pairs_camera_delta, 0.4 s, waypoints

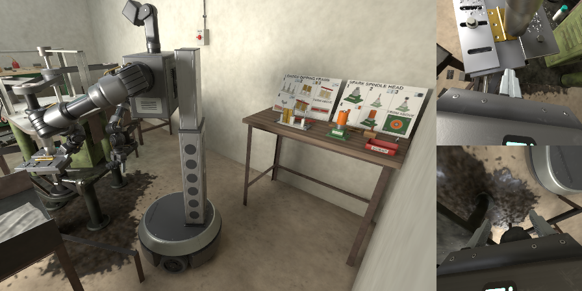R -671 159 1504, -8 94 32, 83 25 -50, 81. L -880 60 1291, -61 59 52, 32 -42 85, 0. Base. Camera 1330, 0 -90 -44

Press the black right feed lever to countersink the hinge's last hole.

R: position x=+0 y=+10 z=+5 rotation rx=+0.4 ry=+0.0 rz=+0.0 | L: position x=-1 y=+1 z=+1 rotation rx=+0.0 ry=+0.1 rz=-0.1 | base forward=+0 left=+0 turn_left=+0.0
